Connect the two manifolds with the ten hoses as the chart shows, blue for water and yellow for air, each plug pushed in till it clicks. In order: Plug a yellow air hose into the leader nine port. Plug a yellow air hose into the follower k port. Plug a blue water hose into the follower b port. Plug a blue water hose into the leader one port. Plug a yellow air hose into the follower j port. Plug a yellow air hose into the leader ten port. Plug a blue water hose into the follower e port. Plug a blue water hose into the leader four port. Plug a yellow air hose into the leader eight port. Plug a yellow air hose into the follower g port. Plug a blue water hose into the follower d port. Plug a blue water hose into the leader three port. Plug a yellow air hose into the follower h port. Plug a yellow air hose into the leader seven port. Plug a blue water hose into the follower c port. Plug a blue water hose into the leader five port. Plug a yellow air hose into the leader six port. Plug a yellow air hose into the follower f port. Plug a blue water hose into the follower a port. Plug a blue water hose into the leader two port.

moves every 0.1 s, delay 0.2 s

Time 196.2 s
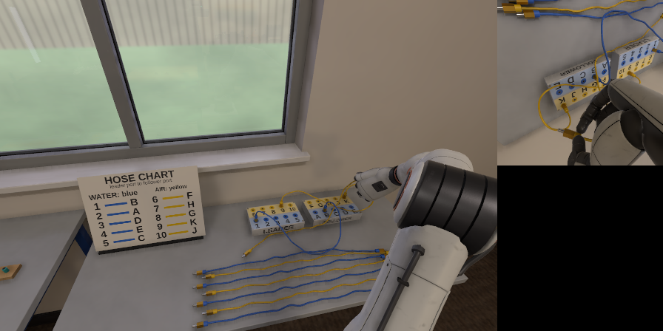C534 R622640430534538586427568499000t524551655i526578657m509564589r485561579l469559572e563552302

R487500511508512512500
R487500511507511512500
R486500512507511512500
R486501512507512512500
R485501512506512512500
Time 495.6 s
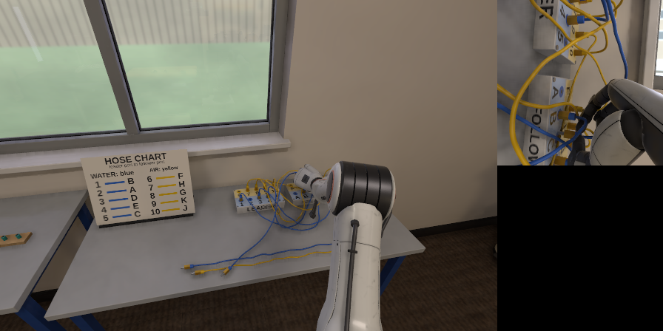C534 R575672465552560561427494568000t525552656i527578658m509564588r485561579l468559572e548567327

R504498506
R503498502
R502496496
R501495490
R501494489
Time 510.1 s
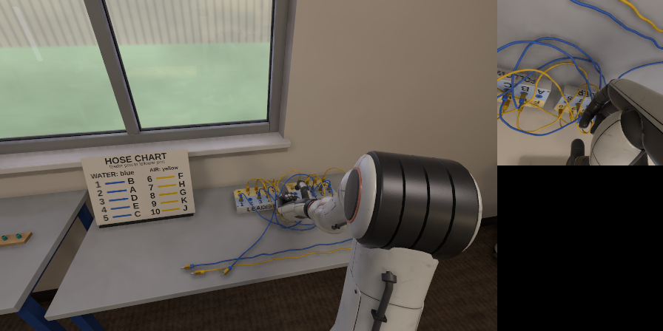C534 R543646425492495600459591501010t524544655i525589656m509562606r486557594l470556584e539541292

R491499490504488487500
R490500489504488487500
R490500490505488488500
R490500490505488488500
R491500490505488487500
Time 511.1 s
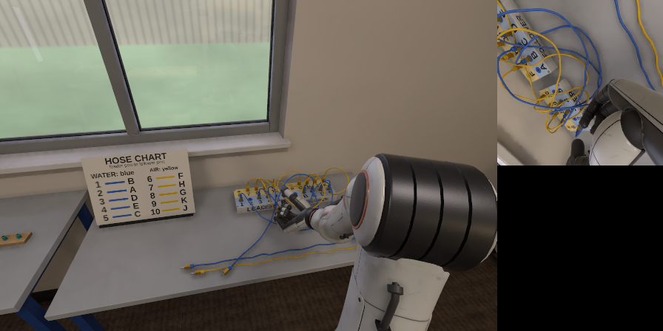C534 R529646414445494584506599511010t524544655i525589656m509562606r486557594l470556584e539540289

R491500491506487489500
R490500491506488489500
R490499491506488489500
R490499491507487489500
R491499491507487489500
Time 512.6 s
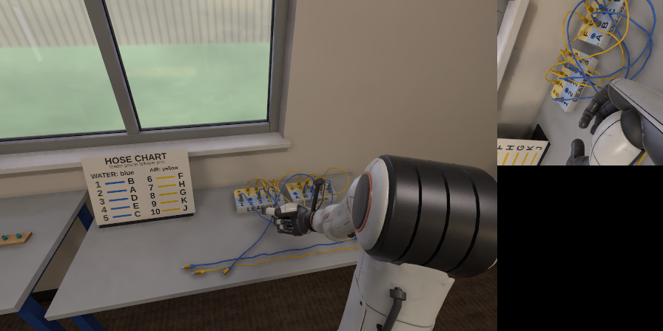C534 R512648397406521528535567565010t524544655i525589656m509562606r486557594l470556584e539539287

R491502492508486491500
R490502491508486492500
R490501491508486492500
R491502492508487492500
R491503493508487492500
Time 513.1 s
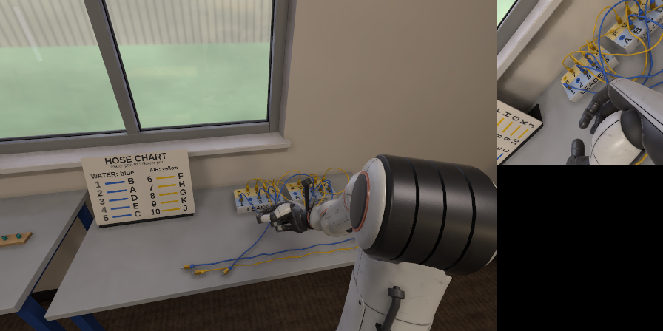C534 R506650391407537506525549583010t524544655i525589656m509562606r486557594l470556584e539539288

R490504492508486492500
R490504492508486493500
R490504492508486493500
R490505492508485493500
R490506492508485493500
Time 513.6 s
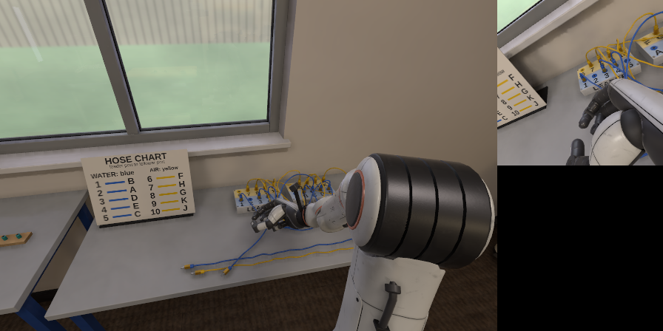C534 R501653386415551490508532594010t524544655i525589656m509562606r486557594l470556584e538540289

R491507492508485493500
R491507492508485493500
R491508493508485494500
R491510493508485494500
R491511493507485495500
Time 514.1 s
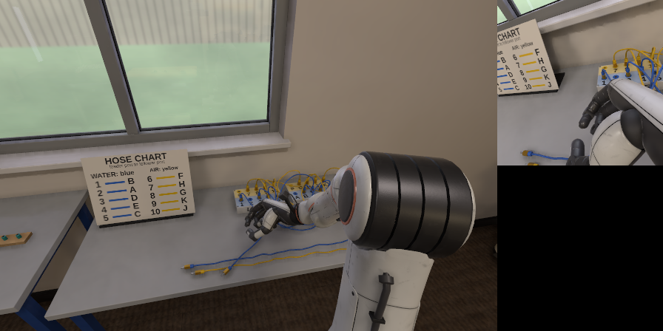C534 R496658381428565476483518597010t524544655i525589656m509562606r486557594l470556584e538541292

R491511493507485495500
R491511493508485495500
R492513493508484495500
R492514493507484496500
R492513493506485497500
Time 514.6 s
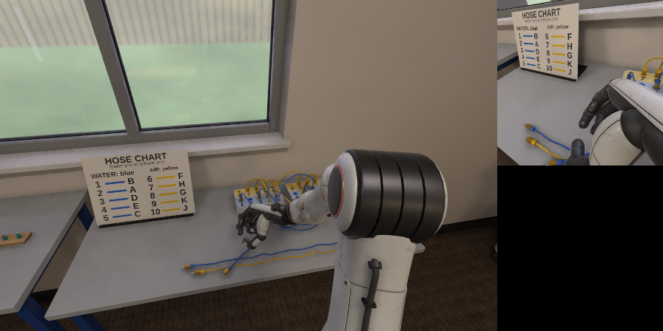C534 R492664377443575468460508591010t524544655i525589656m509562606r486557594l470556584e537543298

R495508496504491498500
hold
R501499499
hold
hold
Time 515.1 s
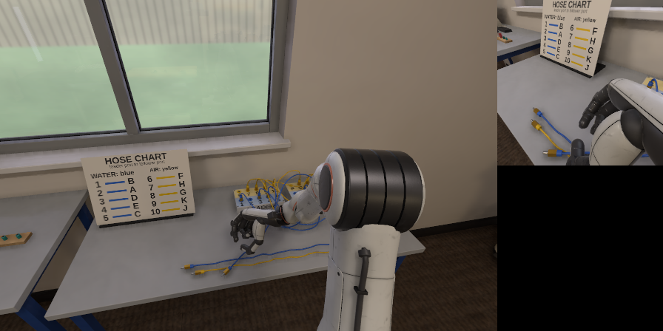C534 R490670375454581464442503581010t524544655i525589656m509562606r486557594l470556584e535546303

hold
R497507496503493499500
R493514493506487497500
R491518492505489498500
R492516493502494499500
R496510495
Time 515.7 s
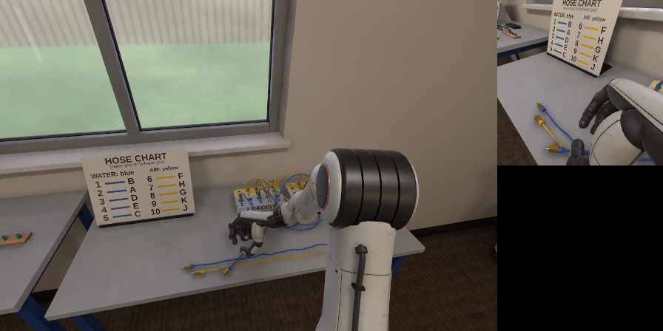C534 R488674374459584464434501575010t524544655i525589656m509562606r486557594l470556584e535547305

hold
hold
hold
hold
hold
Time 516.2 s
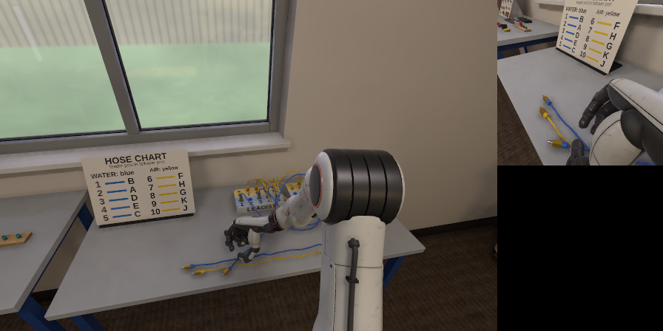C534 R486678372462585463430500572010t524544655i525589656m509562606r486557594l470556584e534548308

R496507496500497500500
R492516492500493500500
R491520490500493500500
R492518490501495500500
R493516491501497500500
R494513492
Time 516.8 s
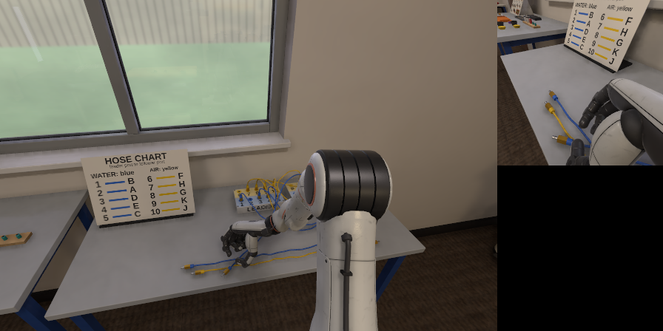C534 R484684369465585460425500566010t524544655i525589656m509562606r486557594l470556584e533551312

R497510494
R499508497
R500505499
hold
R501499499500500500500
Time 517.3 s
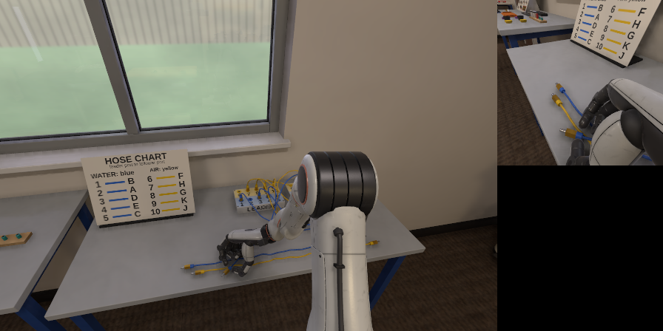C534 R481691366466585459423500564010t524544655i525589656m509562606r486557594l470556584e531554316

hold
Rt500502500i500498500
Rt500504500i500495500
Rt500504500
Rt500504500i500495500
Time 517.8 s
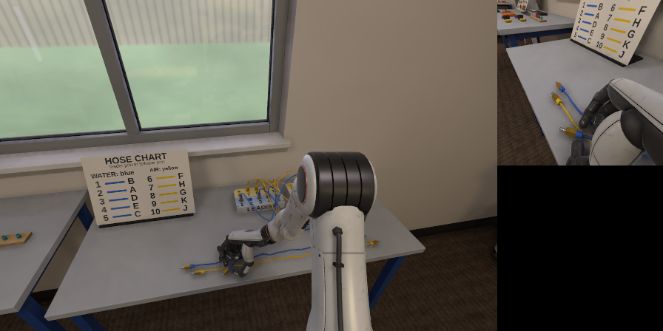C534 R481692366466585459423500564009t524544655i525589656m509562606r486557594l470556584e531555317

Ri501495500
Rt500503500i501495500
Rt500503500i501495500
Rt500504500i500495500
Rt500504500i500494500
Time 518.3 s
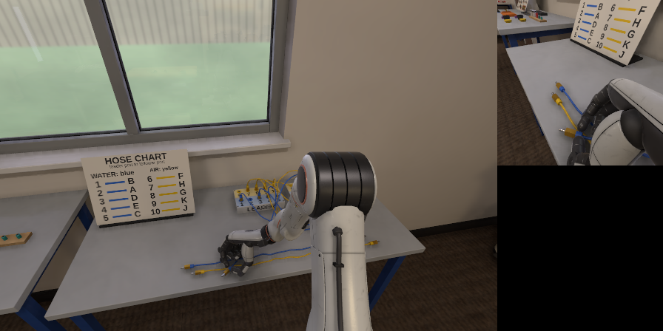C534 R481692366466585459423500564000t524550655i526582657m509562605r486557594l470556584e531554317

Rt500499499i500494499
Rt500505497i501494496m500500499r500500499
Rt502514493i503487492m500500496r500500496l501500497
Rt503522490i504481488m500500495l501501496
Rt503524488i504479487m500500495r500500496
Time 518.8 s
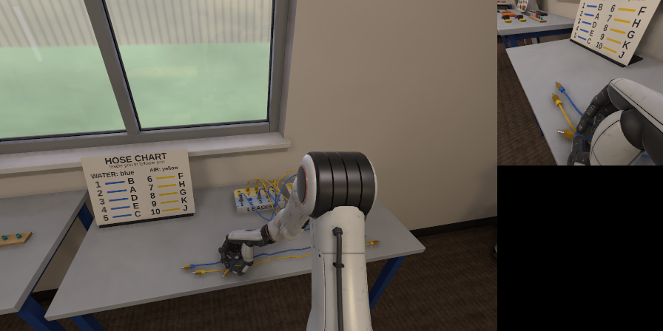C534 R481692366466585459423500564000t524551655i526578658m509561605r486557594l470556584e531554317

R500499499t502520490i503482489m500500495r500500496l501501496
R500496499m500500496r500500496
R500493500t503522488i505480487m500500496r500501496l500501497
R500490500t502518491i503483490m500500496r500501496l500501497
R500488499t502513494i503487493m500500496r500501496l500501497
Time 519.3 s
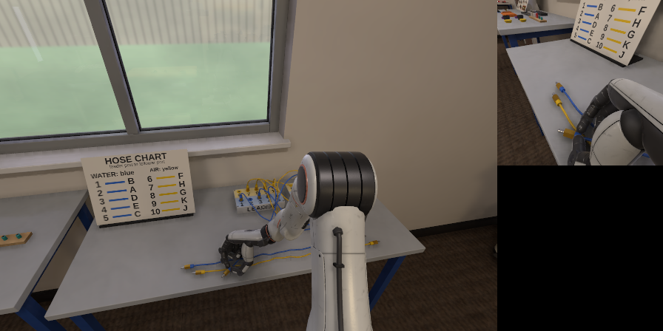C534 R481691366466585459423500564000t524552656i526578658m509562597r486557587l470557578e531554316

R500484499t501512494i500489493m500500496r500501496l500501497
R501481499i495489493m500501496r499501496l500501497
R501480499t503513493i500486491r499501497
R500481499t504516492i503484490m500502498r499502498
R500488500t504518491i504482489
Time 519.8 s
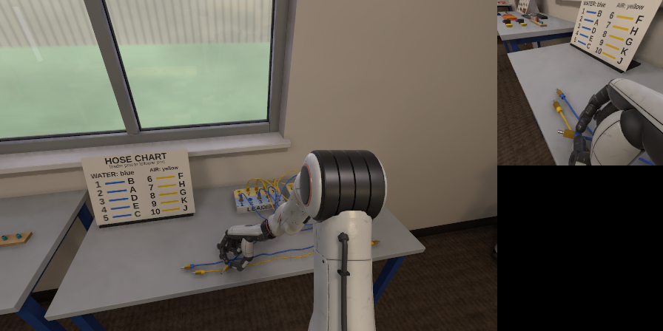C534 R481684366466585460424500564000t523552655i527579658m509562591r486558581l469559573e531550311

Rt503520489i501480487r500502499
Rt503516492i499484490r500502499l500501499
Rt503511495i502488493m500501499r500502498
Rr500501499
Ri499488493
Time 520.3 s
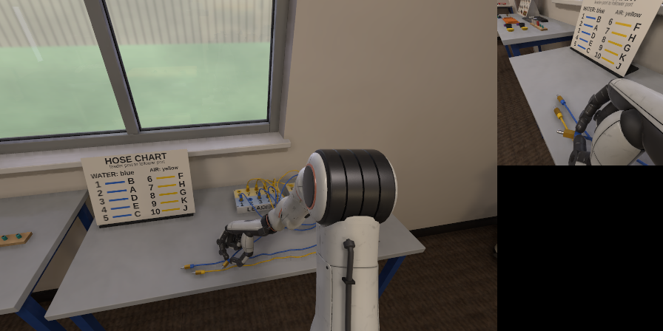C534 R481679366466585460423500564000t523553655i528578658m509564589r486560579l469559572e531548308

Rm500499501
R501499499
hold
hold
hold
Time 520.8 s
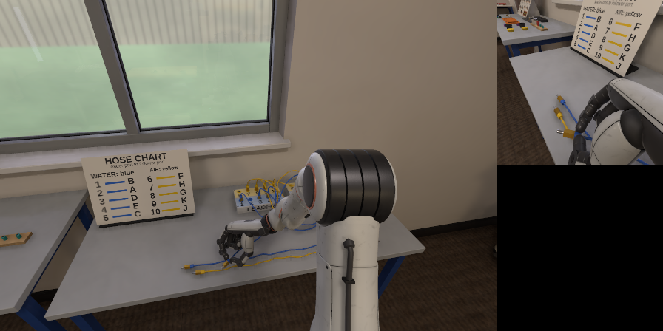C534 R481679366466585459423500564000t523552655i528578659m509564589r486561578l468560571e532548308

R502487501
R504472505502500498500
R507460511506501494500t502512494i501487491r499500501l501499501
R509455515508502490500t502514493i501485490
R511454520510503488500t503516492i502482489
R512458523511503487500t504519490i504480487
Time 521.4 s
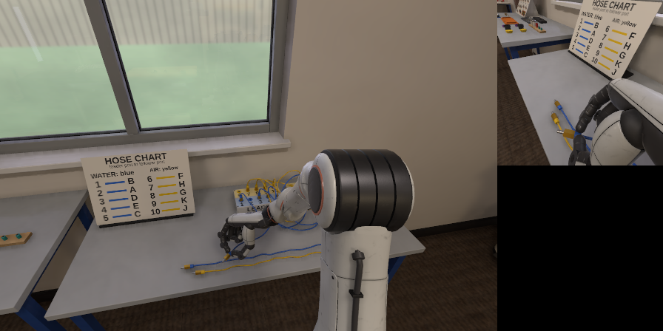C534 R483672368468587462424500565000t523552655i528579659m509564589r486561578l469560571e531544300

R514464526511503486500t504521489i504479486
R516469529511503486500t504522488i502478485
R517476531512503486500i503477484
R518483532512503486500
R518488533512503486500t504523488
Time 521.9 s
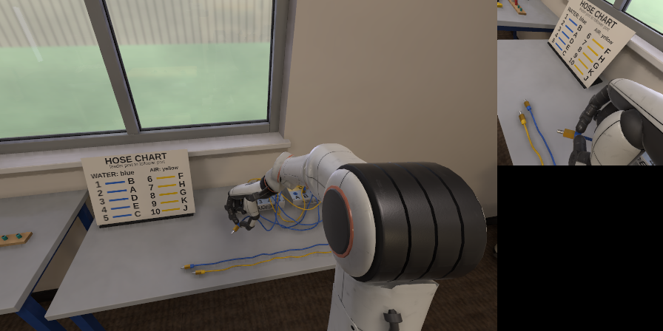C534 R491650382488597481429505570000t523552655i527578658m509564589r485561580l469559572e531538283

R519493533512503486500
R519496533512503486500
R519498534513503485500
R518500533513503485500
R518500532512503486500
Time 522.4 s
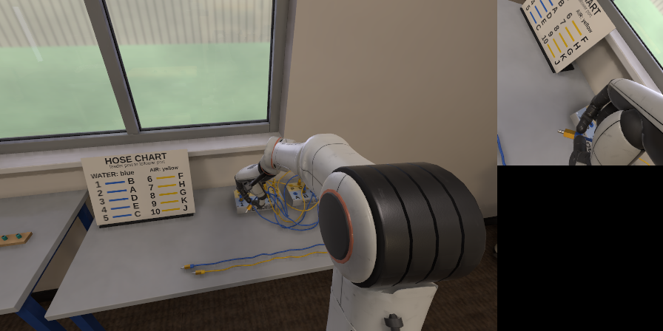C534 R503643403515599504435506576000t523552656i526578659m509564589r485561580l469559572e529538283

R517500530512503487500
R516501528511503488500
R514501526510502488500
R514501525509502489500
R513501523509502490500
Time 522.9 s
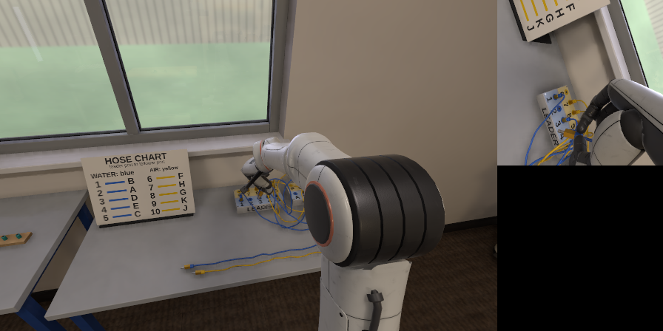C534 R514642421538590522442505581000t523552656i526578659m509564589r485561580l469559572e527540289

R513502522508501491500
R513503522508501491500
R514503523508502491500
R515505525508502490500
R516508528509502489500
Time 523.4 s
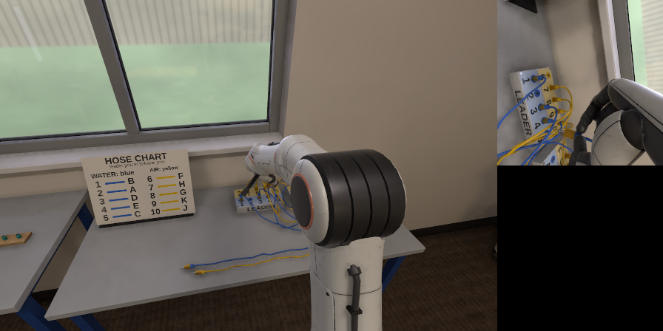C534 R521642435554578532446503584000t523552656i526578658m509564589r485561580l469559572e525543298

R517513530509502489500
R517518531509502490500
R515522526508501491500t503522488
R510524516505500494500
R505519507503500497500
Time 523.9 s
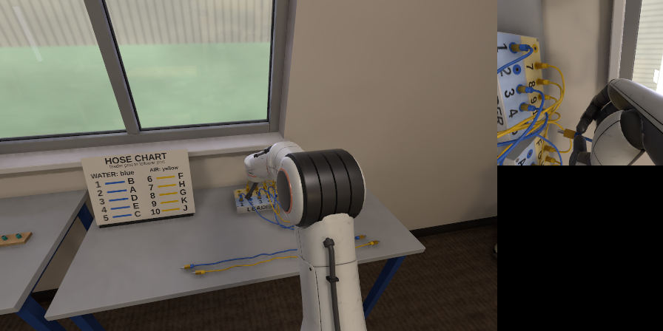C534 R531647452568562539450499587000t523552656i526578658m509564589r485561580l469559572e522551311

R502509501
Rt503521489i505478485
Rt502516492i504482488m500501499r500501498l500501499
Rt501512494i503486491m500501498l500501498
Rt501511495m500500499l500500499
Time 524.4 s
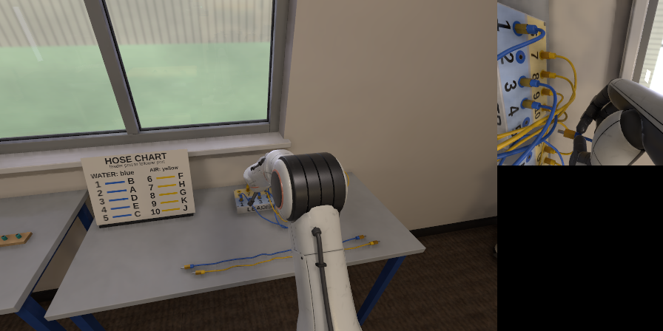C534 R533654456571556542451498587000t522552656i526578658m509564589r485561580l469559572e521556318

hold
Rm500500501r500500501l501499501
R503504500
R506513502500500499500
R509520503
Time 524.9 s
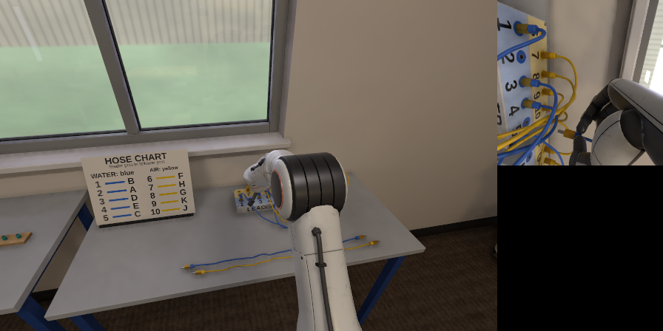C534 R533654456571556542451498587000t522552656i526578658m509564587r486562578l468560571e521556318

R510521504
R508519503
R504520500
R500518499t503512494i502488493
R499515499
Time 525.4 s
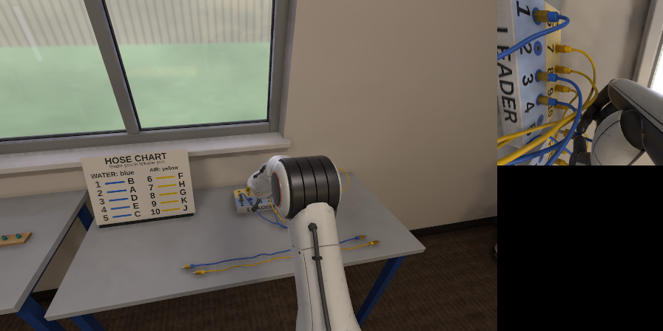C534 R537664458572556542451498587000t522552656i526578658m509565588r486561579l468559572e522561323

R496509499t503515493i503486492m500499501
R493505498500500499500t503517491i503484490
R491501497t504519490i504482488
R491500496t504521489i504480487
R494499496t505523488i505478486
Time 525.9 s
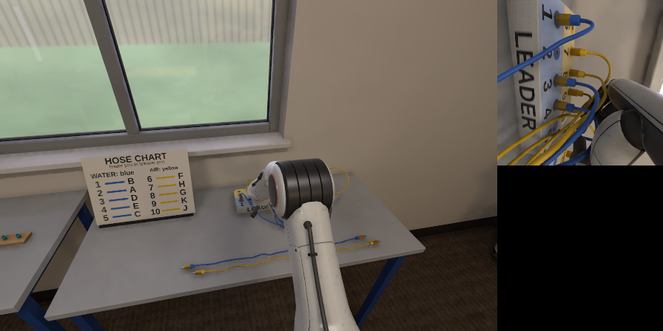C534 R536671458572555542451498587000t523552656i526578658m509564589r486561579l468559572e521564326

R497499495t505524487i505477485
R500499496
hold
hold
hold
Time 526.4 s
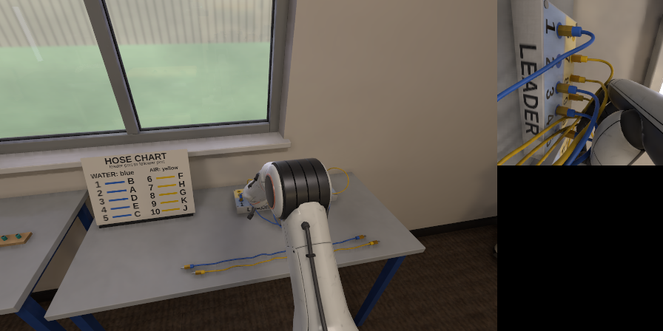C534 R533671456572555542451498587000t523552656i526578659m509564589r486561579l468559572e520564325

hold
hold
hold
hold
R500501499
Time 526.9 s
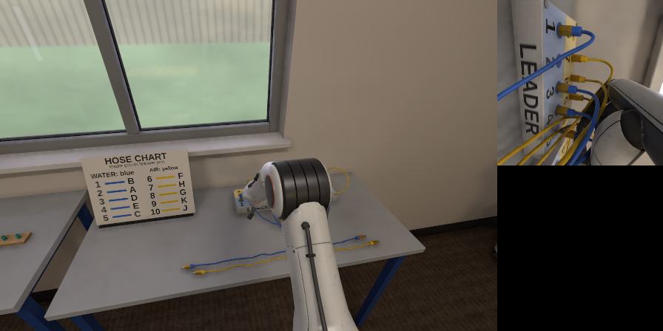C534 R533671456572555542451498587000t523552656i526578659m509564589r486561579l468559572e520564325

R500502499
R500503499
R500504499
hold
hold
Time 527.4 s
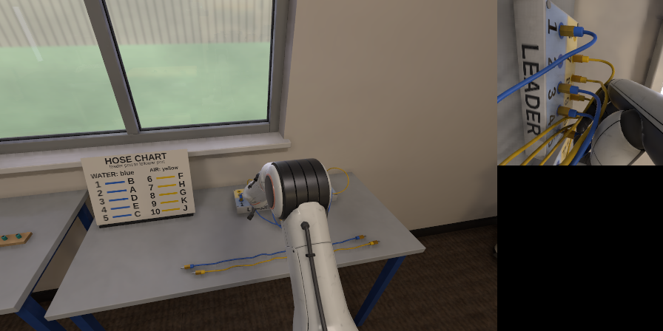C534 R533672456572555542451498587000t523552656i526578659m509564589r486561579l468559572e520564326

hold
R501502498
R501504498501500499500
R500507498503500498500
R499509497
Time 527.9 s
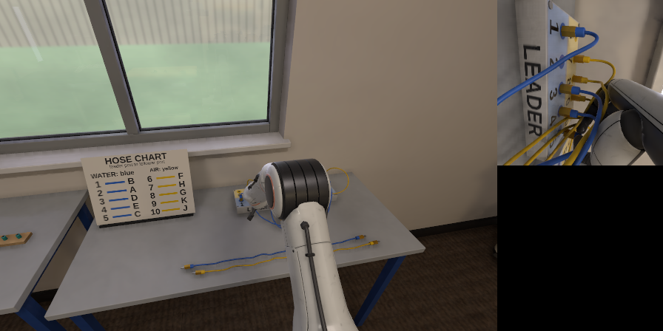C534 R533672456572555542451498587000t523552656i526578659m509564589r486561579l468559572e520564326

R500511496501500498500
R500511496
R500512496500500498500
R501513496502500498500
R501514495502500498500
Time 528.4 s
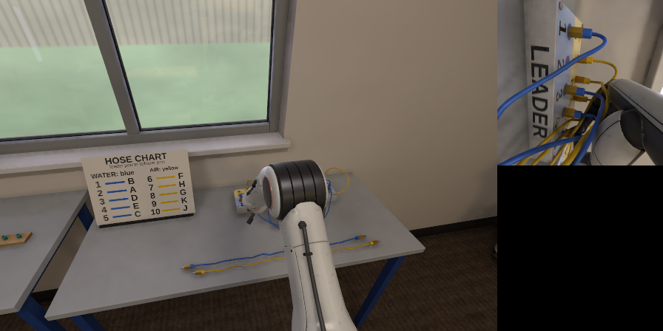C534 R532674456573552544451495587000t522552656i526579659m509564589r486561579l468559572e519566328

R502513497498500499500
R502513498493500500500
R503513499492500501500
R503512499494500502500
R503508498498500500500
